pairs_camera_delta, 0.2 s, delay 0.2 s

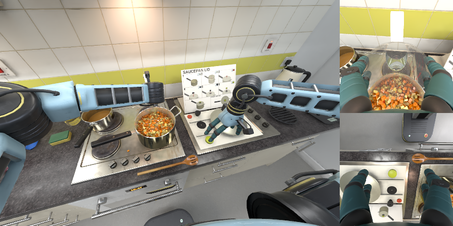R 229 85 493, 0 71 71, -97 18 -19, 112, tips 19 -66 131, 19 66 131, -19 66 131, -19 -66 131. L -109 -104 596, -26 -16 95, 95 -22 22, 112, tips 18 65 130, 19 -65 130, -19 -65 130, -19 66 130. Base. Camera 615, 0 -71 -71

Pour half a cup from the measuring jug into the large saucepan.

R: position x=+0 y=+0 z=+0 rotation rx=+0.1 ry=+0.0 rz=+0.0 | L: position x=-9 y=-11 z=-10 rotation rx=-10.3 ry=+2.3 rz=-2.3 grip=-12 thumb thumb_x=-1 thumb_y=-29 thumb_z=+5 index index_x=+0 index_y=+51 index_z=+3 middle middle_x=+1 middle_y=+53 middle_z=+2 ring ring_x=+1 ring_y=-54 ring_z=+2
